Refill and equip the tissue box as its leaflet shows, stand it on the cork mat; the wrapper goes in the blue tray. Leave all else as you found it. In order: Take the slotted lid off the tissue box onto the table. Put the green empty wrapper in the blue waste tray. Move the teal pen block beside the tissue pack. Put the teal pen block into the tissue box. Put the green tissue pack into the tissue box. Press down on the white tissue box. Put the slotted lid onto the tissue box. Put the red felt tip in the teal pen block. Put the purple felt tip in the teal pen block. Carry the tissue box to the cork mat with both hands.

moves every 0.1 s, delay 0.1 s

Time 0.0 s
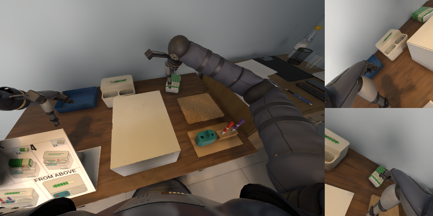C550 R508585372500600500495500600096t515488623i521606624m504606625r487607622l472604602e581561318 L395590322500600500505500400096t515512623i521394624m504394625r487393622l472396602e372594242 E497551

hold
E510500
E534498
E568497
E599495
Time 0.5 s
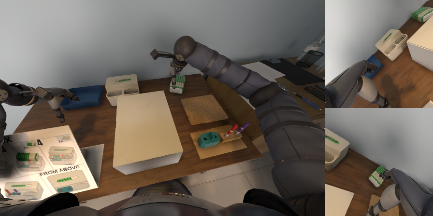C550 R524585370500600500507500600096t515488623i521606624m504606625r487607622l472604602e590561308 L406590333500600500494500400096t515512623i521394624m504394625r487393622l472396602e374594256 E503550

E620495
E623495
E609495
E579496
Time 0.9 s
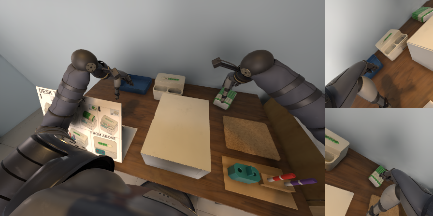C549 R587586340500600500554500584096t515488623i521606624m504606625r487607622l472604602e615561253 L466590365500600500446500416096t515512623i521394624m504394625r487393622l472396602e402594313 E532549

hold
hold
hold
hold
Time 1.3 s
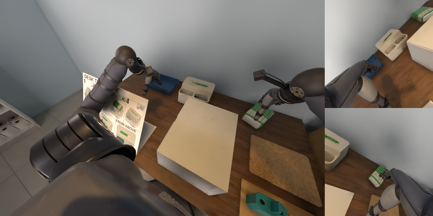C548 R603586325500600500566500575096t515488623i521606624m504606625r487607622l472604602e617561235 L487591368500600500434500425096t515512623i521394624m504394625r487393622l472396602e415594327 E541549

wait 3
R500498500 L500498500
R500493500e500494500 L500493500e500494500
R500486500e500486500 L500486500e500486499
R500480499e500479500 L500480499e500479499
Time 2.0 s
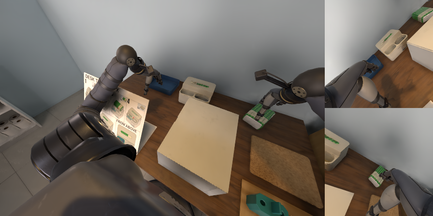C548 R603586325500600500566500575096t515488623i521606624m504606625r487607622l472604602e617560235 L487590368500600500434500425096t515512623i521394624m504394625r487393622l472396602e415593327 E541549

R500475499e500476500 L500475499e500476502
R500473500e500476501 L500473500e500475503
R500475500e500477501 L500475500e500476502
R500479500e500479500 L500479500e500479500
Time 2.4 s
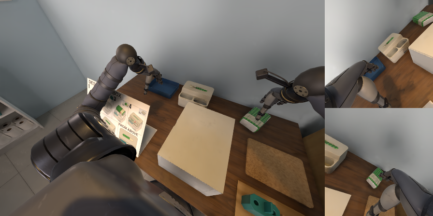C548 R603584325500600500566500575096t515488623i521606624m504606625r487607622l472604602e617559235 L487589369500600500434500425096t515512623i521394624m504394625r487393622l472396602e415592328 E541549

R500480499e500480500 L500479500e500480500
R500480500e500480500 L500479500e500480500
R500479500e500479500 L500480500e500480500
R500480500e500480500 L500481500e500481499
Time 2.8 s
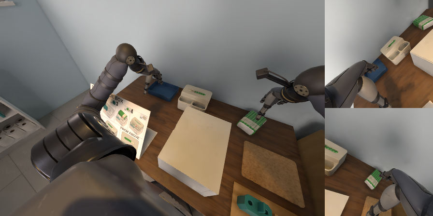C548 R603584325500600500566500575096t515488623i521606624m504606625r487607622l472604602e617559235 L487589369500600500434500425096t515512623i521394624m504394625r487393622l472396602e416592328 E541549

R500483500e500482499 L500483500e499482497
R500490500e500486499 L500489500e499487496
hold
hold
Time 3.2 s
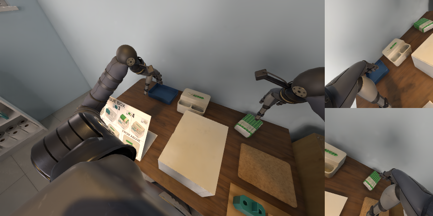C548 R603586325500600500566500575096t515488623i521606624m504606625r487607622l472604602e617562235 L487591369500600500434500425096t515512623i521394624m504394625r487393622l472396602e415594327 E541549

hold
L500499500
hold
E495500
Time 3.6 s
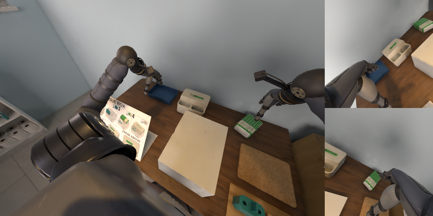C548 R603586325500600500566500575096t515488623i521606624m504606625r487607622l472604602e617561235 L487591369500600500434500425096t515512623i521394624m504394625r487393622l472396602e415594327 E541549

E474498
E443495
E414492
E401490
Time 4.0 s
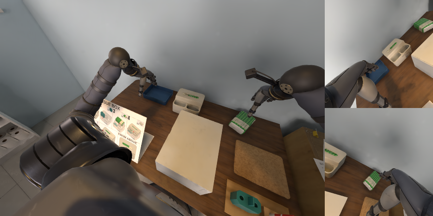C548 R589586338500600500556500583096t515488623i521606624m504606625r487607622l472604602e616562251 L469591366500600500445500417096t515512623i521394624m504394625r487393622l472396602e403594315 E533548

E410491
E438494
hold
hold
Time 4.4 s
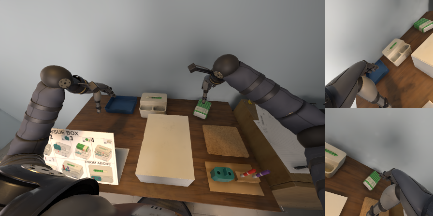C546 R547587363500600500523500597096t515488623i521606624m504606625r487607622l472604602e601562290 L424591346500600500477500403096t515512623i521394624m504394625r487393622l472396602e380595276 E513546

hold
hold
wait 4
Li501500500r500516501l500505502
Li502500500m501500500r500543492l502529507
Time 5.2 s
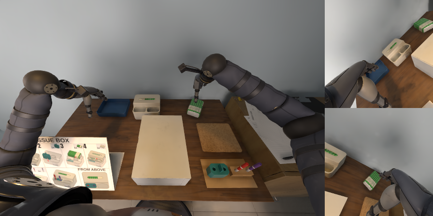C545 R543587364500600500521500598096t515488623i521606624m504606625r487607622l472604602e600562293 L421591344500600500479500402096t515512623i521394624m504394625r487393622l472396602e379595273 E512546

Lm502500500r502562465l506558491
Li502500500r503548448l507559463
Ll505533455
Ll501507466
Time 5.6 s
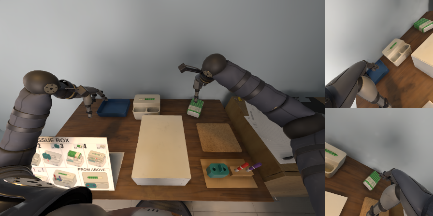C545 R543587364500600500521500598096t515488623i521606624m504606625r487607622l472604602e600562293 L421591344500600500479500402096t515512623i523395624m506394625r490459580l479460583e379595273 E512546

Ll500500489
L500499501t500498501i500504501m500502500r500500495l500500495
L495494513498506501500t500489501i500514501m500511500
L490487529495513502500t500489501i500514501m500512500
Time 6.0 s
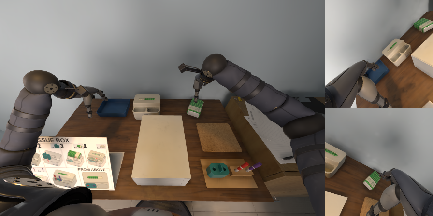C545 R543587364500600500521500598096t515488623i521606624m504606625r487607622l472604602e600562293 L421591345500600500478499402096t515511623i524397625m506395625r490460568l479461561e378593275 E512546

L486483538494517502500t500486501i500511500m500512500
L486483540494517502500t500488500i500510500m500512500e505472537
L493485537494517502500t500488500i500511500m500512500
L501488532494518502500t500488500i500511500m500512500
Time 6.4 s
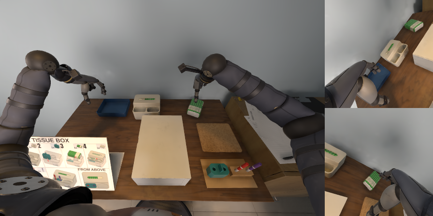C545 R543587364500600500521500598096t515488623i521606624m504606625r487607622l472604602e600562293 L415584360495599490456489411067t515494625i524414626m506412625r490460566l478461560e380581290 E512546

L510491528496518501500t500489500i500511500m500512500e518484534
L517494525498518500500t500490500i500512500m500512500e517485528
L522496521501518499500t500491500i500506500m500511500
L526498519502518497500t500492500i500506500m500505500
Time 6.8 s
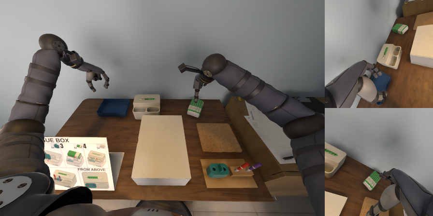C545 R543587364500600500521500598096t515488623i521606624m504606625r487607622l472604602e600562293 L420581372491599486434484427039t515481625i524429626m506427625r490460566l478461560e388575303 E512546

L530500517502518497500t500497500m500504500
L534501515503518497500i500502500m500501500
L537502513503519497500t500496499i500503499m500504499
L539503513502519497500t500498500i500500499m500501500
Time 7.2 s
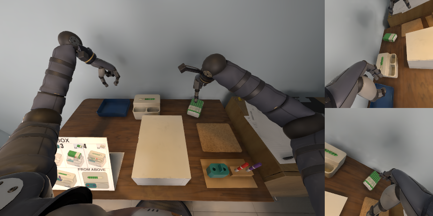C545 R543587364500600500521500598096t515488623i521606624m504606625r487607622l472604602e600562293 L434581379492599492416489447030t515477625i524432626m506432625r490460566l478461560e399575312 E512546

L540503512502518497500
L541504512502518496500i500499500
L541504511502518496500
L541504511503518497500
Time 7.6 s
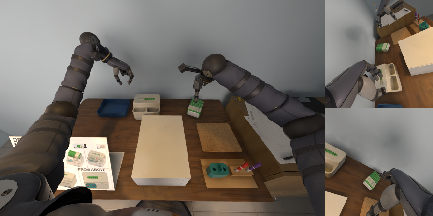C545 R543587364500600500521500598096t515488623i521606624m504606625r487607622l472604602e600562293 L451583385496600496404495473027t515475625i524432625m506433625r490460566l478461560e412573320 E512546

L541504512503518497500
L540503512502518497500
L527502508501512498500
L511501502
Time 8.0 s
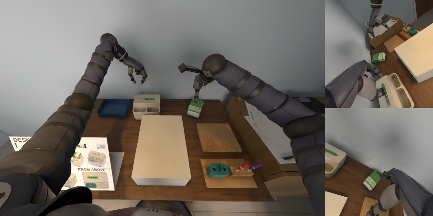C545 R543587364500600500521500598096t515488623i521606624m504606625r487607622l472604602e600562293 L468584390499600499400499499027t515475625i524433625m506433625r490460566l478461560e425569326 E512546

hold
R499499499 L497499499501500499500
hold
hold
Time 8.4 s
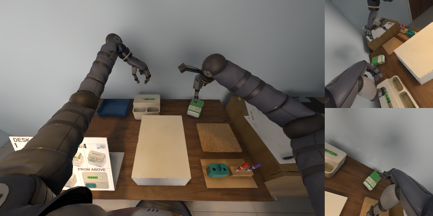C545 R543587364500600500521500598096t515488623i521606624m504606625r487607622l472604602e600562293 L469585390500600500400500500027t515475625i524433625m506433625r490460566l478461560e426569326 E512546

hold
L501500500
L500500500e497497500
Le490492499
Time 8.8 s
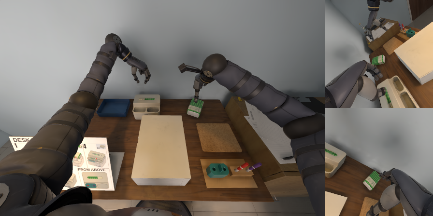C545 R543587364500600500521500598096t515488623i521606624m504606625r487607622l472604602e600562293 L470585390500600500400500500027t515475625i524433625m506433625r490460566l478461560e425569326 E512546

Le486487499
Le486486499
Le486485498
Le487484498
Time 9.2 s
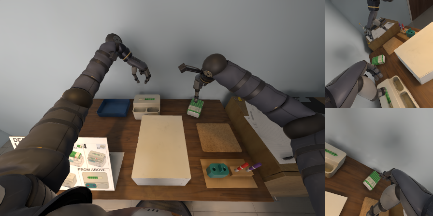C545 R543587364500600500521500598096t515488623i521606624m504606625r487607622l472604602e600562293 L470585390500600500400500500027t515475625i524433625m506433625r490460566l478461560e419563325 E512546

Le488482498
Le489483497
Le491482498
Le493482499
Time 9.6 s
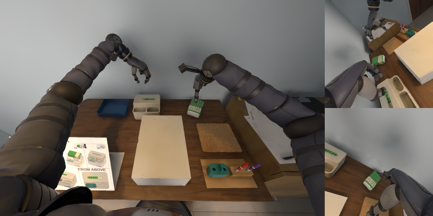C545 R543587364500600500521500598096t515488623i521606624m504606625r487607622l472604602e600562293 L469585390500600500400500500027t515475625i524433625m506433625r490460566l478461560e414555324 E512546

Le494483499
Le496482499
Re500500500 L500500500500500500500e497481498
Le497477497
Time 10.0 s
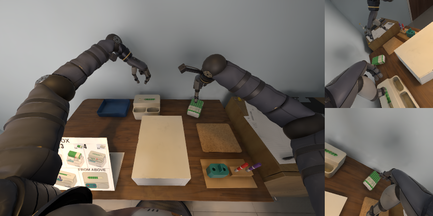C545 R543587364500600500521500598096t515488623i521606624m504606625r487607622l472604602e600563293 L470585390500600500400500501027t515475625i524433625m506433625r490460566l478461560e413549324 E512546

Le498479497
Le500482498
Le502482499
Le502482497
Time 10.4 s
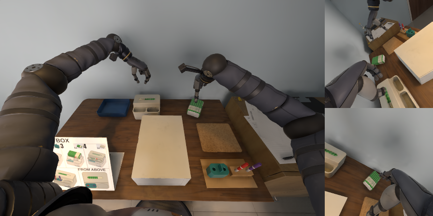C545 R543587364500600500521500598096t515488623i521606624m504606625r487607622l472604602e600562293 L469585390500600500400500500027t515475625i524433625m506433625r490460566l478461560e413540323 E512546

Le503482497
Le504484498
hold
hold
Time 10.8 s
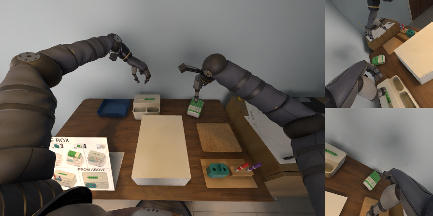C545 R543587364500600500521500598096t515488623i521606624m504606625r487607622l472604602e600562293 L469585390500600500400500500027t515475625i524433625m506433625r490460566l478461560e414533322 E512546

hold
L500523500e496517502
L501545500e495528503
L500557500e497530503
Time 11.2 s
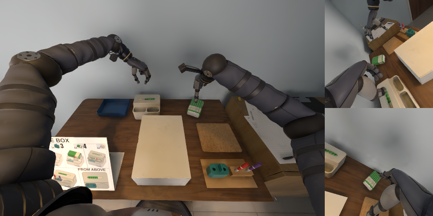C545 R543587364500600500521500598096t515488623i521606624m504606625r487607622l472604602e600562293 L469591390500600500400500500027t515475625i524433625m506433625r490460566l478461560e413540323 E512546

L500555501e501526503
L500555500e503527503
L501554499e506527504
L501555499
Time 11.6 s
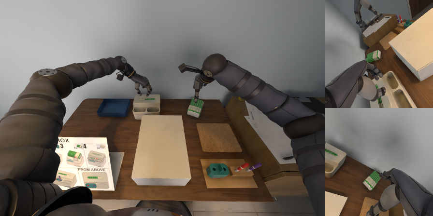C545 R543587364500600500521500598096t515488623i521606624m504606625r487607622l472604602e600562292 L470615390500600500400500501027t515475625i524433625m506433625r490460566l478461560e415552324 E512546

L500551500
L500532500
hold
hold
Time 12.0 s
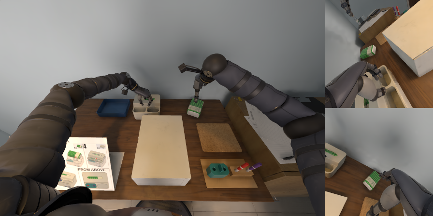C545 R543587364500600500521500598096t515488623i521606624m504606625r487607622l472604602e600562292 L470632390500600500400500500027t515475625i524433625m506433625r490460566l478461560e417560325 E512546

hold
hold
hold
L500512501
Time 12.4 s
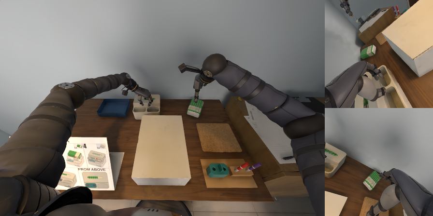C545 R543587364500600500521500598096t515488623i521606624m504606625r487607622l472604602e600562293 L470632390500600500400500500027t515475625i524433625m506433625r490460566l478461560e417560325 E512546

L500523501
L500527501
L499524501
L500523500
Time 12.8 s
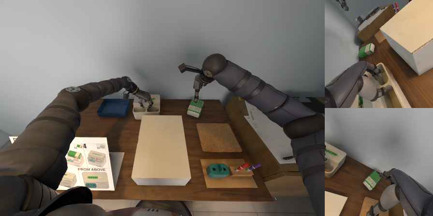C545 R543587364500600500521500598096t515488623i521606624m504606625r487607622l472604602e600562293 L470641391500600500400500500027t515475625i524433625m506433625r490460566l478461560e421567325 E512546

L500521500
L500513500
hold
L500500500
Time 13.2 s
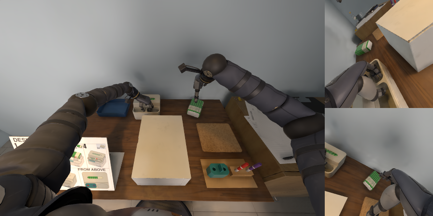C545 R543587364500600500521500598096t515488623i521606624m504606625r487607622l472604602e600562293 L470648391500600500400500500027t515475625i524433625m506433625r490460566l478461560e424571325 E512546

hold
Lt500495500i500503501m500504500
Lt500494500m500505500
Lt500494500i500505500m500505500
Lt500495500i500507500m500505500
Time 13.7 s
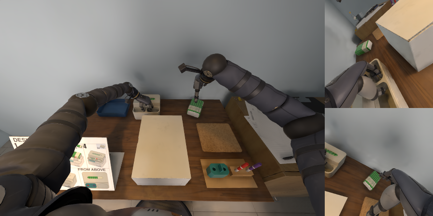C545 R543587364500600500521500598096t515488623i521606624m504606625r487607622l472604602e600562293 L470648391500600500400500500020t515470625i524435626m506436625r490460566l478461560e424571325 E512546

Lt500495500i500507500m500505500
Lt500495500i500506500m500505500
Lt500498499i500502499m500501499
Lt500492497i499504498m500503498r500500499l501500499
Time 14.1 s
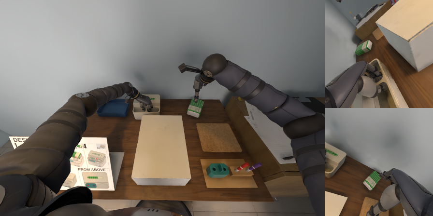C545 R543587364500600500521500598096t515488623i521606624m504606625r487607622l472604602e600562293 L470648391500600500400500500008t515465625i524442626m506442626r490460566l478461560e424571325 E512546

Lt501486495i498507497m500506497r500500497l501500497
Lt502481493i498510496m500509496
Lt503474489i497514495m499512495r500500497l501500497
Lr500500497l501500497
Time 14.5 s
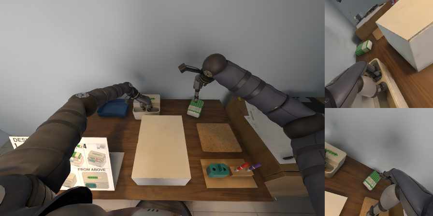C545 R543587364500600500521500598096t515488623i521606624m504606625r487607622l472604602e600562293 L470648391500600500400500500004t515463624i523444625m506444624r490460563l479461557e424571325 E512546

Lt503476489i498513495r500500497
Lt503477490i499512495r500500497l500500498
Lt503480492i499510496m501509495r500500497l500500498
Lt502482493m501508496
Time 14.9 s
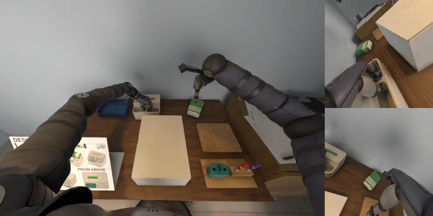C545 R543587364500600500521500598096t515488623i521606624m504606625r487607622l472604602e600562293 L470648391500600500400500500004t515463624i524444625m505444625r491461559l479461554e424571325 E512546

Lt502483495
Lt502481494i498509496
Lt502481494
hold
Lt502482494
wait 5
L500490500
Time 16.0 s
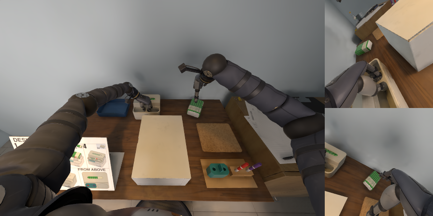C545 R543587364500600500521500598096t515488623i521606624m504606625r487607622l472604602e600562293 L470648391500600500400500500004t516463625i523444625m507444625r491461558l479461553e424571325 E512546

L500479500
L500463500
L500452499
L499447499e484467499
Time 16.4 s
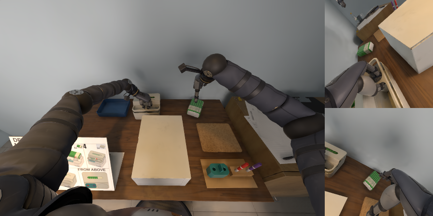C545 R543587364500600500521500598096t515488623i521606624m504606625r487607622l472604602e600562292 L470637391500600500400500500004t515463625i523444625m507443625r491461558l479461553e418563325 E512546

L496450495
L486465485498500500500
L475482474497500500500
L466493467496500500500
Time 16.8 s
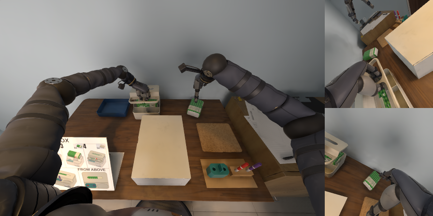C545 R543587364500600500521500598096t515488623i521606624m504606625r487607622l472604602e600562293 L465619386500600499400500500004t515463625i523444625m507443625r491461558l479461553e406552321 E512546

Re500499500 L463496463496500499500e459492474
L462499462496500500500e461494472
L463499462496500500500e463497469
L462500461495500500500e466499468
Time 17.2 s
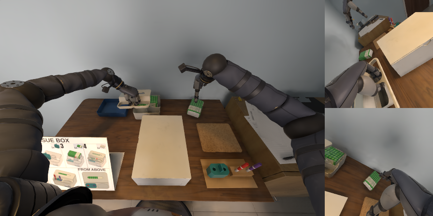C545 R543587364500600500521500598096t515488623i521606624m504606625r487607622l472604602e600562293 L450618371500600494400500500004t515463625i523444625m507444625r491461558l479461553e389550308 E512546

L462500461495500500500e469497466
L462501462495500500500
L464502463496500500500
L468507467496500500500
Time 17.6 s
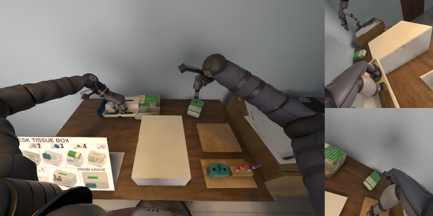C545 R543587364500600500521500598096t515488623i521606624m504606625r487607622l472604602e600562293 L434618354500599487400500500004t515463625i523444625m507444625r491461558l479461553e376550293 E512546

L473515472496500500500
L479525479
L485533485
L492542492499501500500
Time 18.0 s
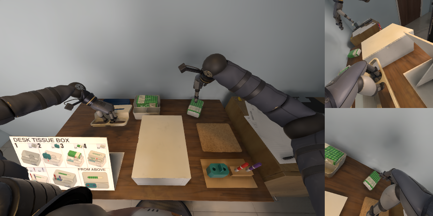C545 R543587364500600500521500598096t515488623i521606624m504606625r487607622l472604602e600562293 L423625344500599483400500500004t515463625i523444625m507444625r491461558l479461553e372552286 E512546

L497548497e508509514
L499550499e511511518
L500546500e511512516
L500540499
